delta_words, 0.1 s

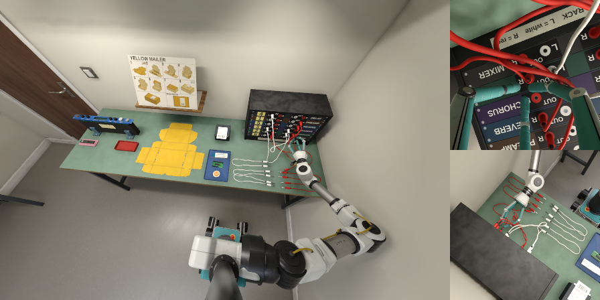R 506 897 611, 15 24 96, -61 -74 28, 16, tips 0 -15 200, 11 7 199, -13 7 199. Base. Camera 1859, -1 86 51, 100 1 0

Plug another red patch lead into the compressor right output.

R right 12 up 18 near 27 tipnear 12 cw 5 tipright 4 open 1t500501500i502501501m501500500 B500500500
